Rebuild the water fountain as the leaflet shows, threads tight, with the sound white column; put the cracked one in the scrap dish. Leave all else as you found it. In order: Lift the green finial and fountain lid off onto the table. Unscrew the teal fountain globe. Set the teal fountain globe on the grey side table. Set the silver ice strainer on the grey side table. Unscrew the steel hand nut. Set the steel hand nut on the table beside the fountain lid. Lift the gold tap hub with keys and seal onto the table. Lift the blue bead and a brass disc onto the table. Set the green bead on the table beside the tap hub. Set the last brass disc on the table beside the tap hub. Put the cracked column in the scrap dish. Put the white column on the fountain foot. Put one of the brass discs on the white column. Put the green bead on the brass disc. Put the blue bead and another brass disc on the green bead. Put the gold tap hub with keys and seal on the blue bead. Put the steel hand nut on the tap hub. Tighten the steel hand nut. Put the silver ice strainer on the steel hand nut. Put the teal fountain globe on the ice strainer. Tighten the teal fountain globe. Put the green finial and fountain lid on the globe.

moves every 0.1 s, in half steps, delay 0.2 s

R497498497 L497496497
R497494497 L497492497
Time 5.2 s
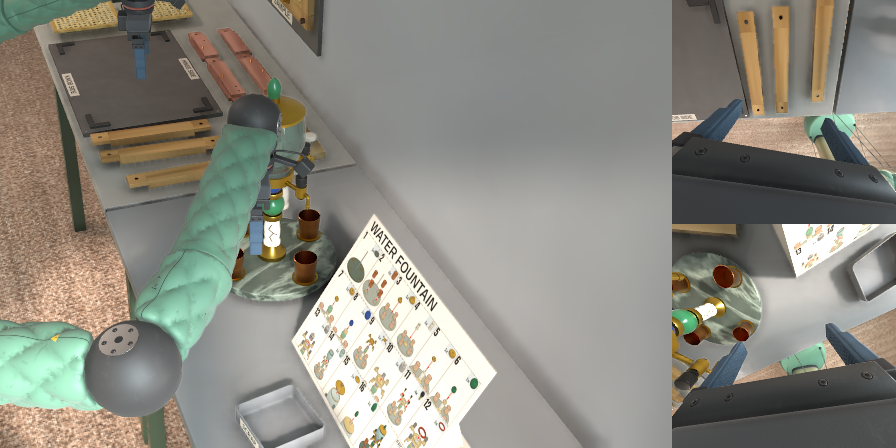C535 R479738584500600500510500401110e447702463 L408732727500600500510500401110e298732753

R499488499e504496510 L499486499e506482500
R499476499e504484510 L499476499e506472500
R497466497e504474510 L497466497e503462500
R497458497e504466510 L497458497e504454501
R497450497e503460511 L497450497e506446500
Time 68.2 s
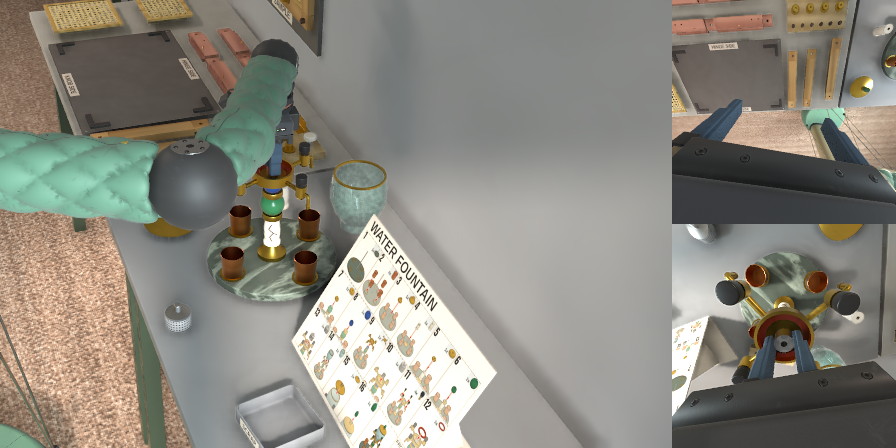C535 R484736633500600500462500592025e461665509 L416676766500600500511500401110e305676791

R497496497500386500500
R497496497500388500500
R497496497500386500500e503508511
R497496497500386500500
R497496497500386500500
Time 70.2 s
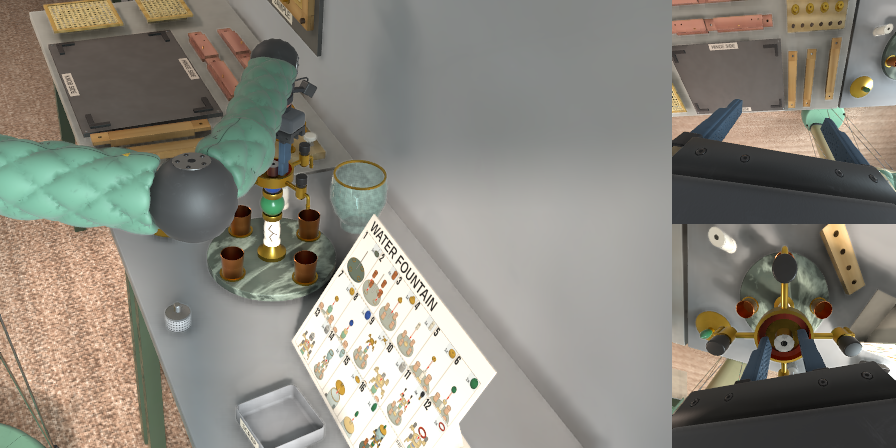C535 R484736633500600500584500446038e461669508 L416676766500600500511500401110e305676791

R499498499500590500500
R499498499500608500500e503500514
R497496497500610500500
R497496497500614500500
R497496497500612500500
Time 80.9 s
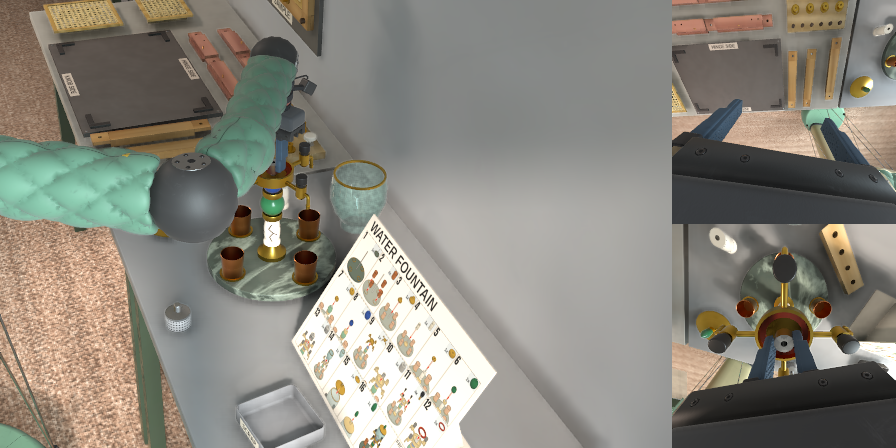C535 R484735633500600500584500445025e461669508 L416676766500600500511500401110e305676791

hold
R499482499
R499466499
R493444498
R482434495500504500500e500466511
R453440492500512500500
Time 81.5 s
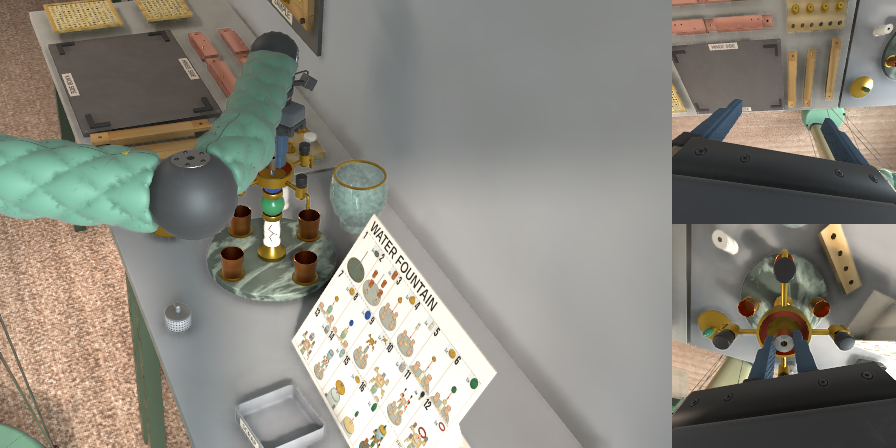C535 R484731633500600500584500446025e461667508 L416676766500600500511500401110e305676791

R422454489500518500500
R404478484500522500500
R396496484500524500500
R400524486500522503500e501512501
R407546487500520503500e503518506
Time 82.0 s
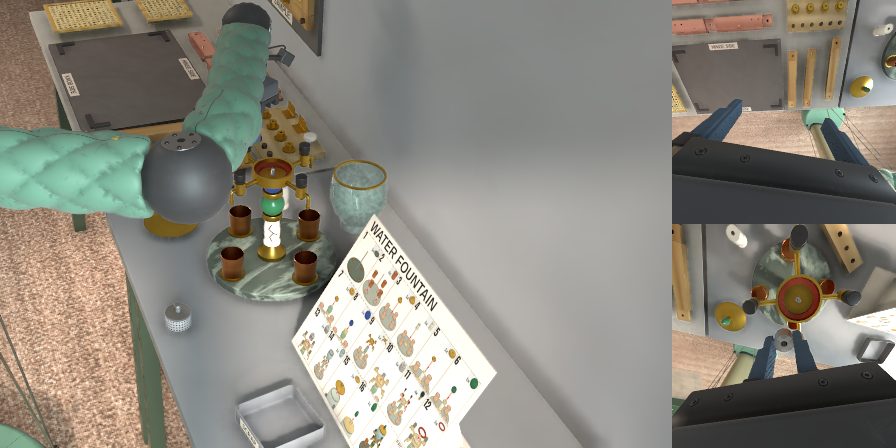C535 R470719631501600500577499436025e459659505 L416676766500600500511500401110e305676791

R422566489501518501500e504532510
R435578491500516500500e507550510
R445586492500514500500e507556516
R446590491500512500500e505556517
R451590492501510501500e505558514
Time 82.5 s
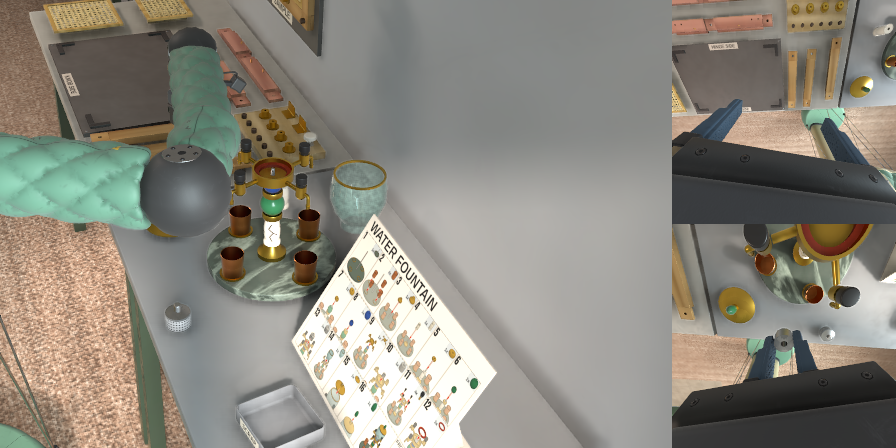C535 R449731629500600500565500424025e460665504 L416676766500600500511500401110e305675791

R453588492500510500500
R452592491500510500500
R453592492500510500500
R455594494500510500500
R458594494500510500500
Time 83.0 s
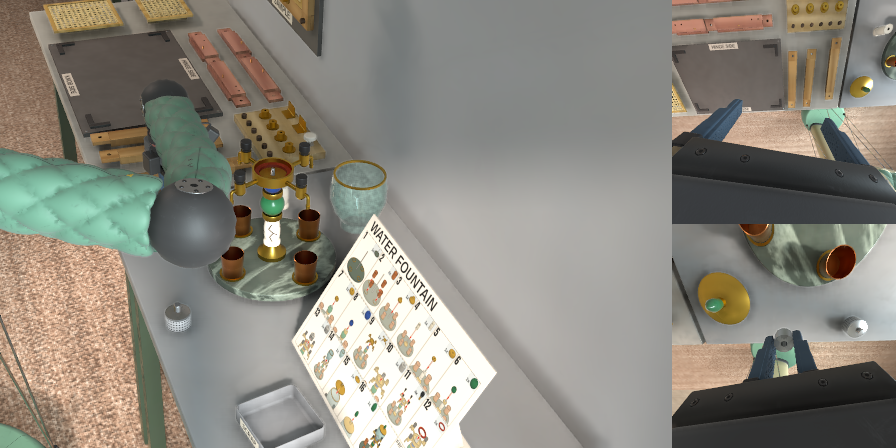C535 R435758628500600500556500417025e461679506 L416676766500600500511500401110e305676791

R466586494500508500500
R472578494500506500500
R485556496
R492536497
R497522497
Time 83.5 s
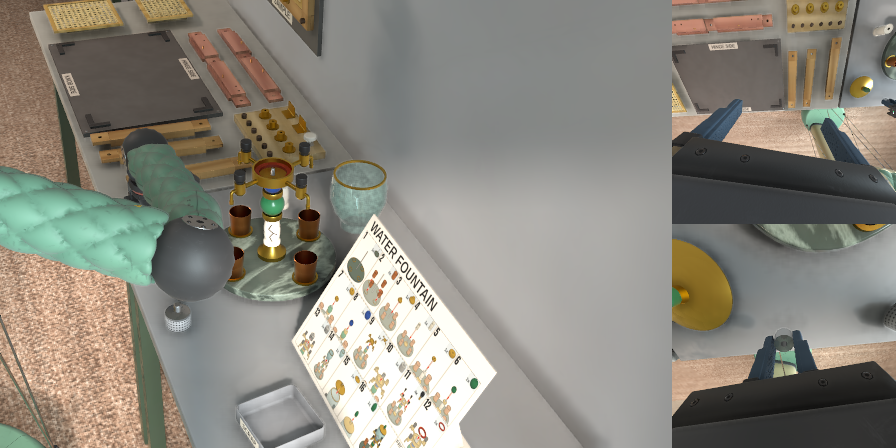C535 R425783627500600499549499413025e460696510 L416676766500600500511500401110e306676791

R499516499
hold
R499500499
hold
hold
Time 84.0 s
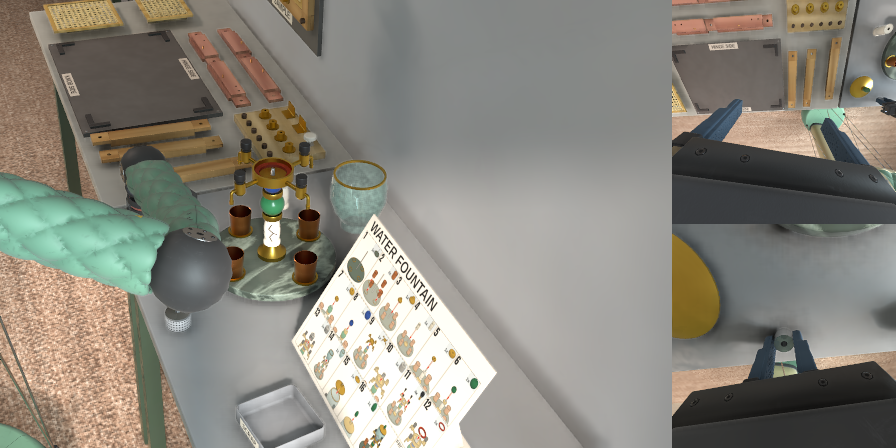C535 R424790627500600499549500413025e459701510 L416676766500600500511500401110e306676791

R500498497501500499513
hold
R500486497
R500468497
R506438500500502500500
R513416499500504500500
R525404500500508500500e507438496
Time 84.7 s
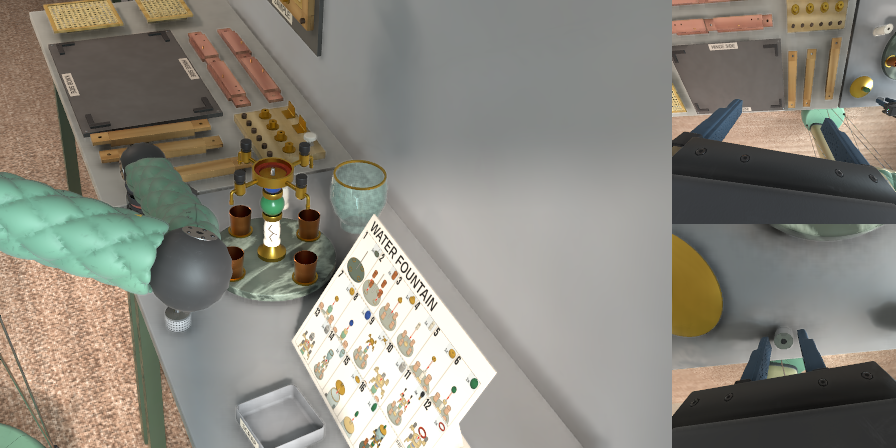C535 R424787626500600500549500413038e459699510 L416676766500600500511500401110e306676791

R537400503500510500540
R544402505500512500540
R549404505500512500540
R551404504500512500540
R551402504500514500540
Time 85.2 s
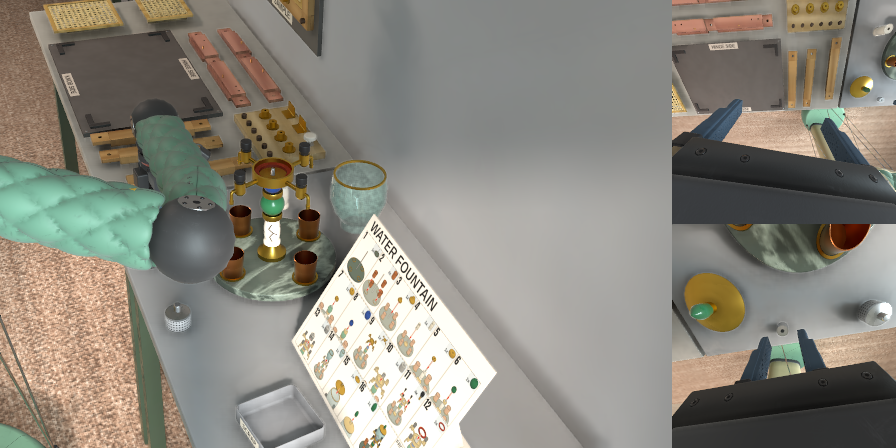C535 R432763627500600500542500409038e460684507 L416676766500600500511500401110e305676791

R549404505500514500540
R549404505500514500540
R554406504500514500531e499448504
R559412504500516500500
R575424508501520499500
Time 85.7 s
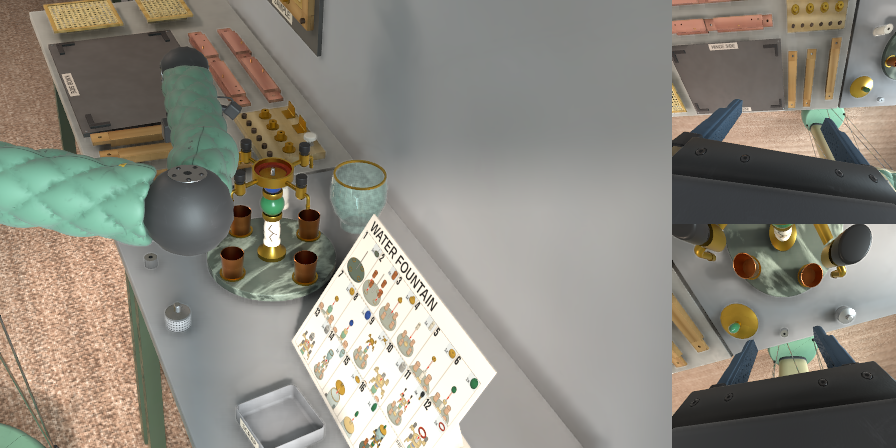C535 R447737629500600500530500405086e460670504 L416676766500600500511500401110e305676791

R586448508500522500500
R597474509500526500500
R602494510500526500500
R592520508501524499500
R572542505500520497500e508524528
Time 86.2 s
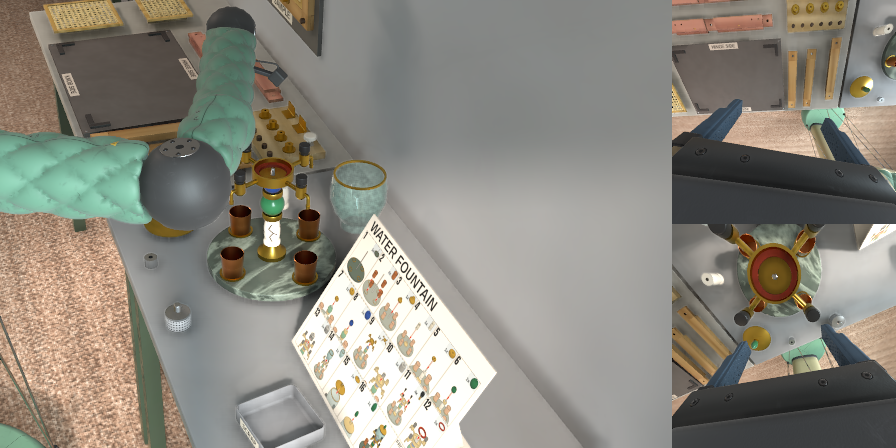C535 R465721631499600500514500401098e459661505 L416676766500600500511500401110e306676791

R542568501e508534528
R514576500
R499568499
R496542499
R497518497
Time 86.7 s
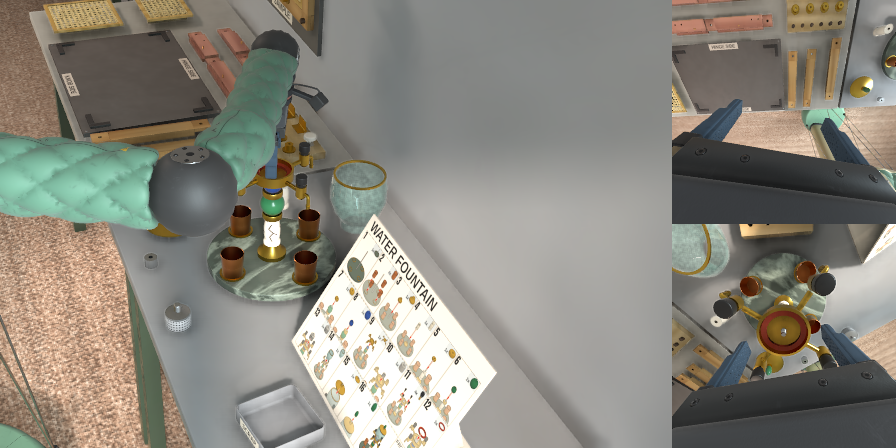C535 R484734633500600500497500400098e461668508 L416676766500600500511500401110e305676791

hold
R499498499500502500500
R496496499500502500460
R497496497500500500460
R497496497500500500460
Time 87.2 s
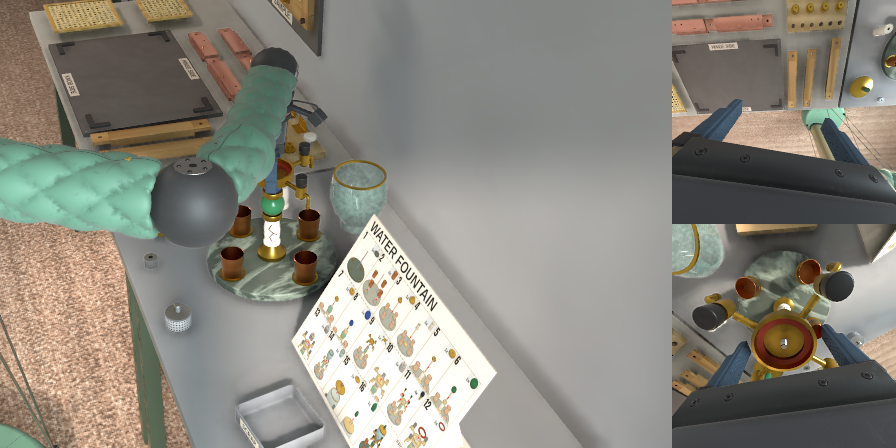C535 R484740633500600500497500400098e461671509 L416676766500600500511500401110e305676791

R499498499500500500490
R499498499500500500490
R499498499500500500490
hold
hold
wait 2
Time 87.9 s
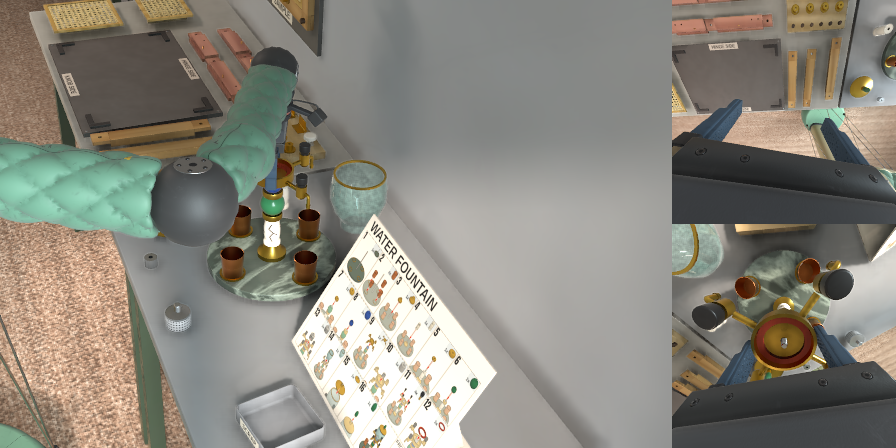C535 R484740633500600499497499400080e461671509 L416676766500600500511500401110e305676791

R499482496
R499464496
R496438487
R492424472501504499500
R484438435501510499500
R474468408500514500500e481490426
R475510396500514500500e477508419
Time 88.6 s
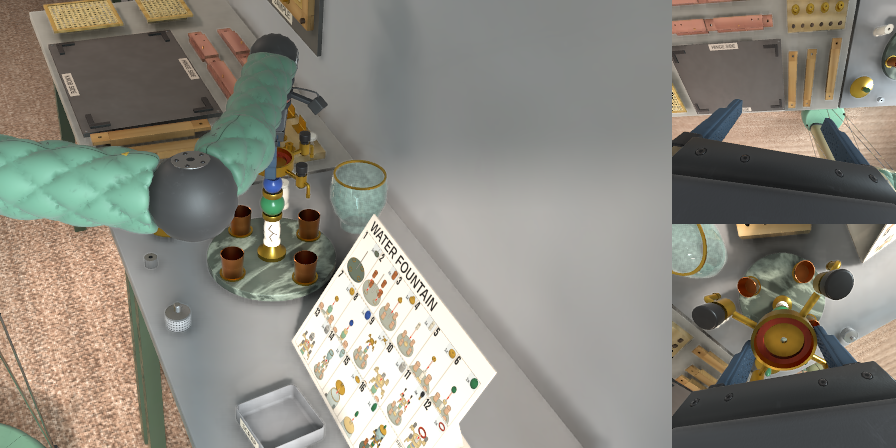C535 R484731631500600500496500400080e460666505 L416676766500600500511500401110e305676791

R477542405500514500500e477526425
R479566415499512501500e478540435
R481570423499512501500e478538443
R480574425500512500500e477542444
R480572425500510500500e473538440
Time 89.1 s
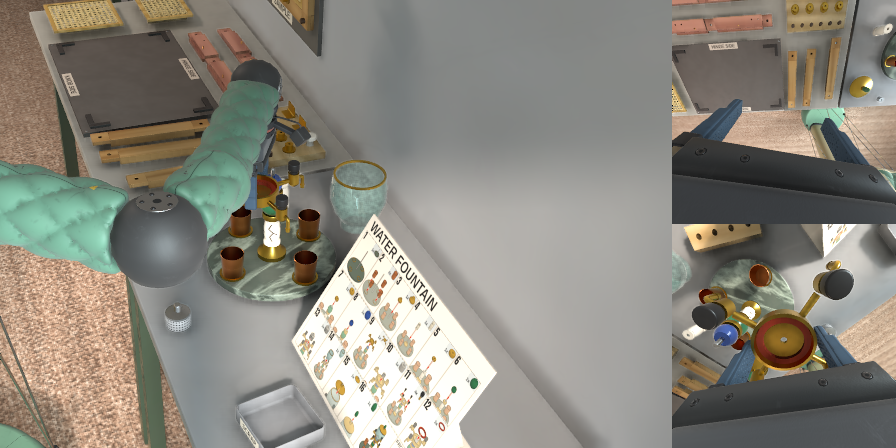C535 R478736607500600500483500401080e453669483 L416675765500600500511500401110e305675791

R479574423500510500500e471540444
R478580426500512500500e472542452
R481586432500510500500e474544459
R485588442500508500500e476550467
R489586455500506500500e482548479
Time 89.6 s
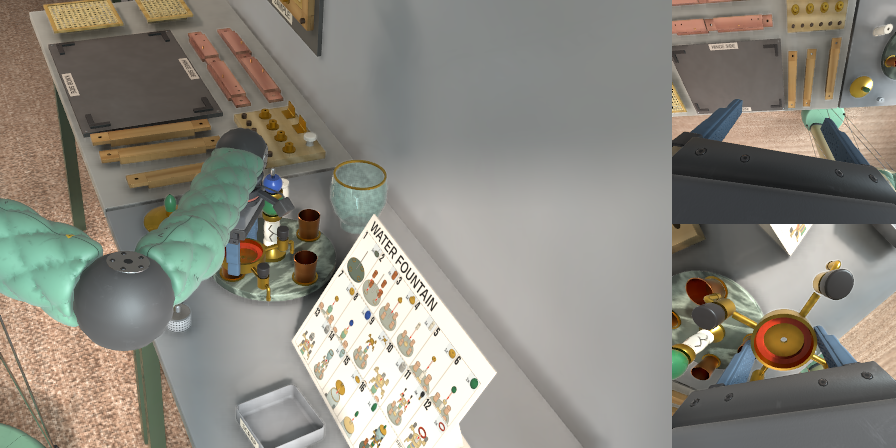C535 R473756589500600500474500403080e444679466 L416675766500600500511500401110e305676791

R491582467500506500500e490542493
R493562479e497530503
R496538490e501522507
R497522497e504516510
R499514499e505512511
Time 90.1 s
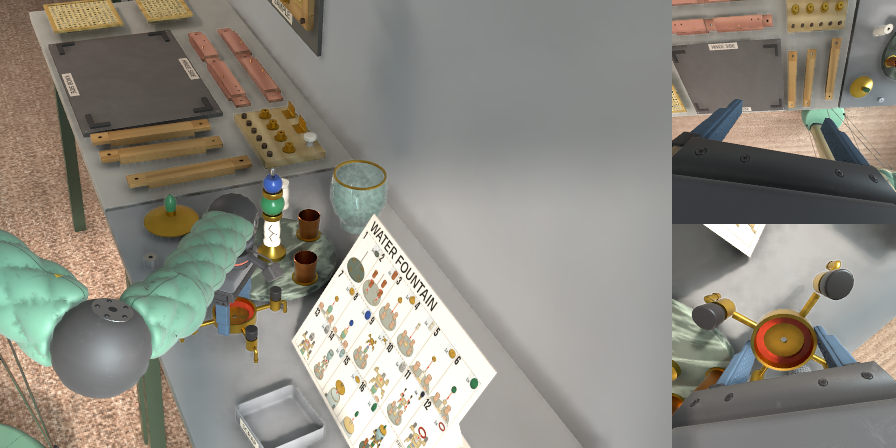C535 R470782576500600500467500405080e439690459 L416676766500600500511500401110e305676791

Re505508511
R497498497
hold
hold
hold
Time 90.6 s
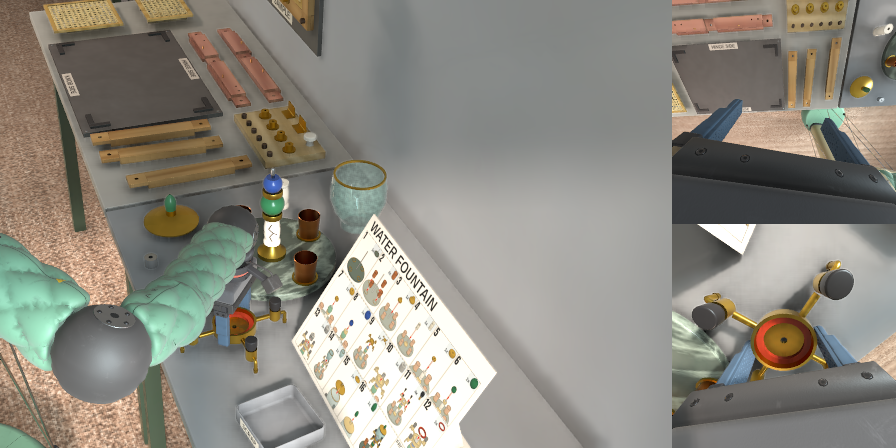C535 R470787576500600500467500405080e439693459 L416676766500600500511500401110e305676791

R499494499
R499498499500500500518
hold
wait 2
R499492499
R497480497
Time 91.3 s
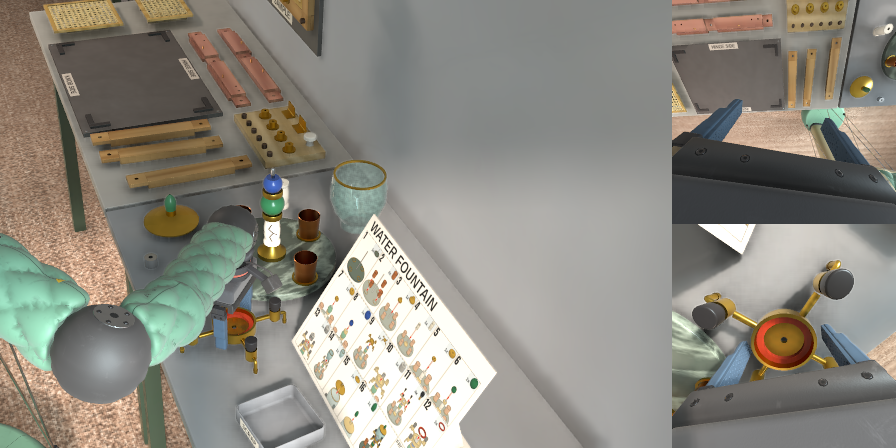C535 R470787576500600500468500405098e439693460 L416676766500600500511500401110e305676791

R500456500
R500428506500498500500
R503412520500494500500e517458517
R508408537500488500500e526454533
R512410553500484500460
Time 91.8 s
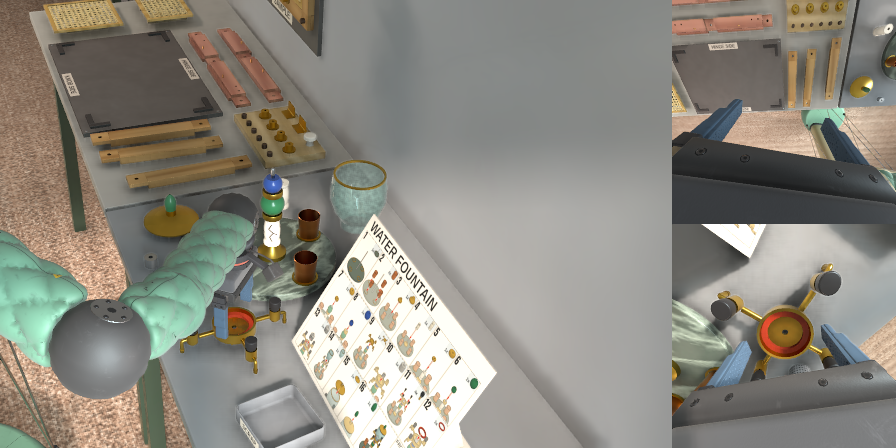C535 R470778577500600500468500405098e439689459 L416676766500600500511500401110e305676791

R513414562500482500460
R515420564501480501460
R515420564501480501469
R513420565500480500500
R513420565500482500500e533462568 Le507490502
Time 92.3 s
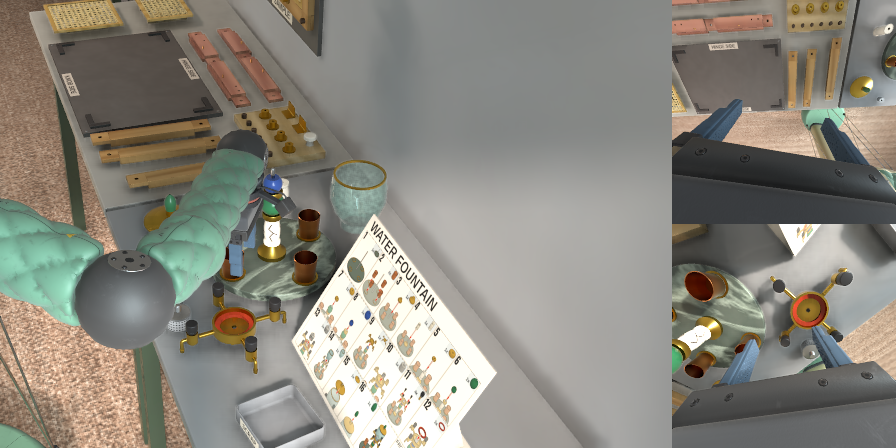C535 R474755591500600500482500402064e446678469 L416676766500600500511500401110e305676791

R515418567501480499500e530462571
R515420567501480499500e527464571
R516430574500478500500
R519446579500476500500
R520466587500474500500
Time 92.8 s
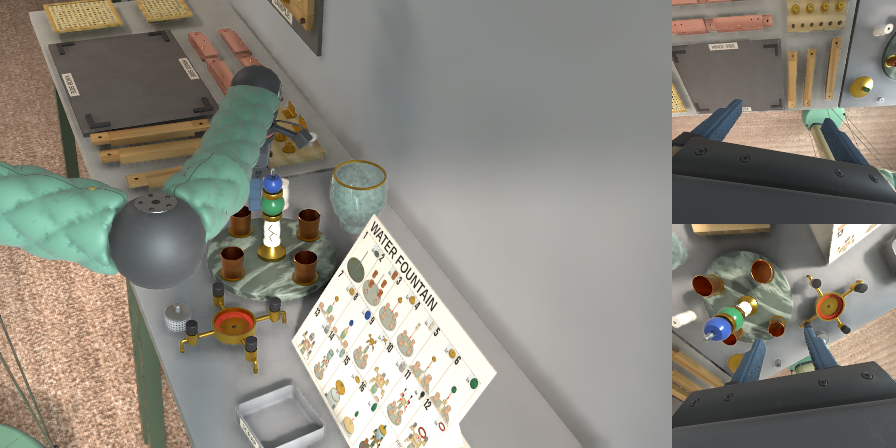C535 R478734609500600500501500400055e454667485 L416676766500600500511500401110e305676791

R519492582501476499500
R513522562501480499500
R507552535501488499500
R503572514
R500584503500498500500e510546524
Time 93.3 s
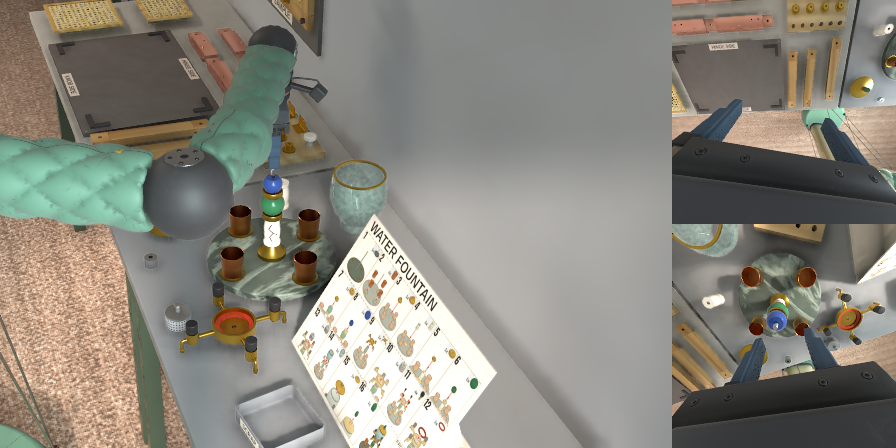C535 R484729631500600500522500403055e460666506 L416676766500600500511500401110e305676791

R499574499
R496554499
R499526499
R497508497
hold
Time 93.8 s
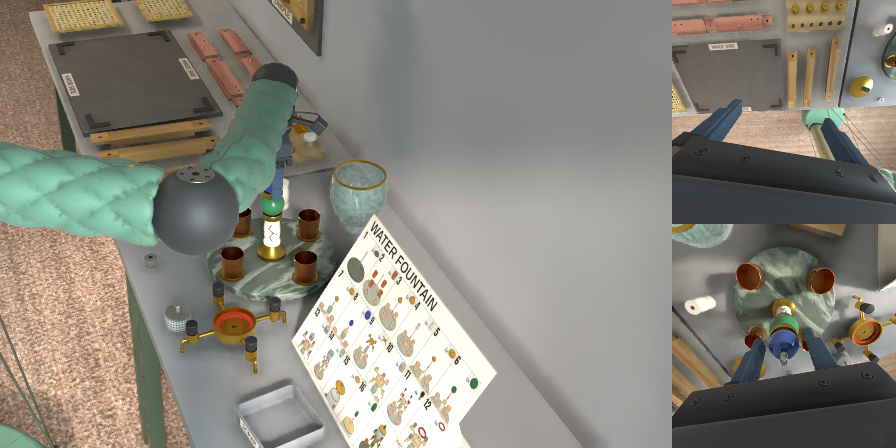C535 R484748633500600500525500403055e461675509 L416676766500600500511500401110e305676791

hold
R499496499501500499460
R499498499501500499460
R499498499500500500460
R497498497500500500490
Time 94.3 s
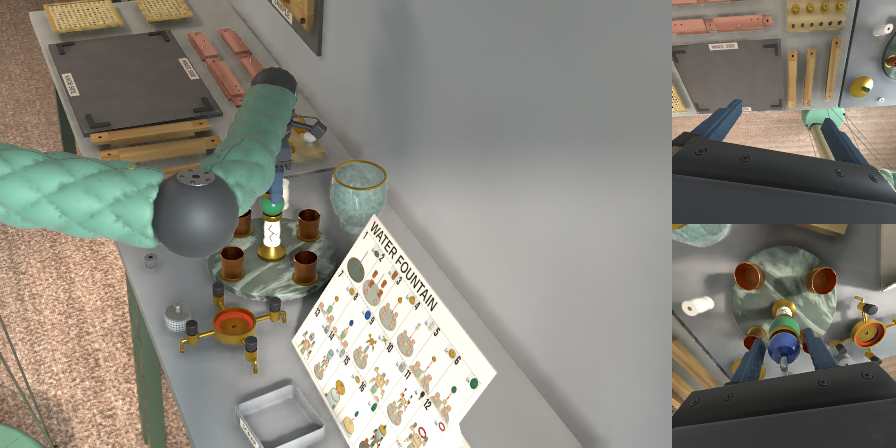C535 R484750633500600500525500403055e461676509 L416676766500600500511500401110e305676791

R497498497500500500490
R497498497500500500490
hold
hold
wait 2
R499484499
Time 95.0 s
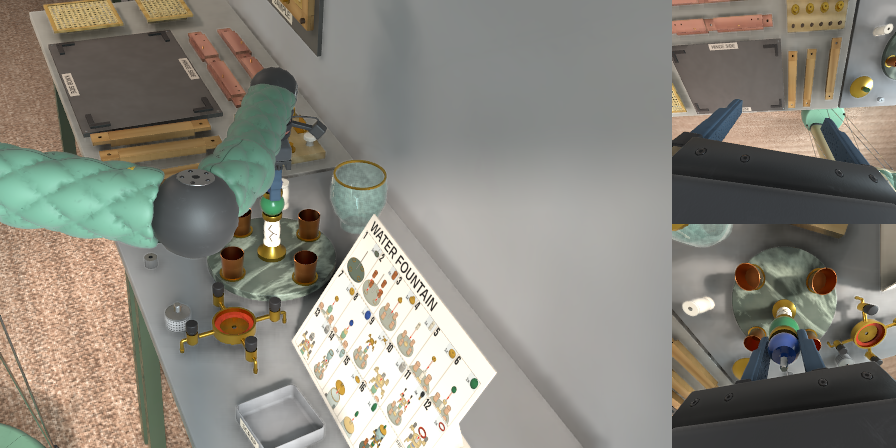C535 R484750633500600500525500403037e461676509 L416676766500600500511500401110e305676791

R499466499
R499440499
R497422497
R494410497
R487414496
R469442497500498500500
